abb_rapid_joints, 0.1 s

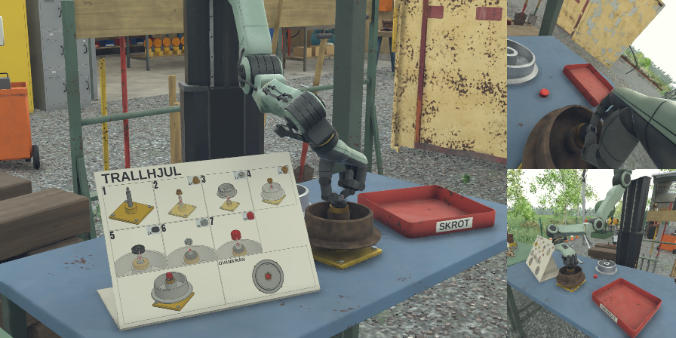R joints 1 30 60 37 -104 -108, 594 105 130, 0 4 -100, -37 93 4, 5, tips 22 38 128, 25 71 130, 8 54 76, -13 52 68. Torso joints 827. Base. Camera 2029 -529 614, -93 27 -25, 28 96 0
MoveAbsJ [1.2,30.2,60.2,37.3,-104.2,-108.4], vmax, fine, tool0;
g_MoveTo 4.9;
Set_thumb [22.2,38.4,128.2];
Set_index [24.6,71.2,130.2];
Set_middle [8.4,53.7,76.0];
Set_ring [-13.3,52.0,67.5];
Set_torso [827.5];
Set_base [0.0,0.0,0.0];

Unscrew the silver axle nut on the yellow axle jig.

MoveAbsJ [-1.5,36.8,48.7,31.9,-108.7,-122.7], vmax, fine, tool0;
g_MoveTo 0.0;
Set_thumb [23.7,49.0,123.9];
Set_index [26.1,61.6,125.6];
Set_middle [8.4,53.7,75.9];
Set_ring [-13.3,52.1,67.5];
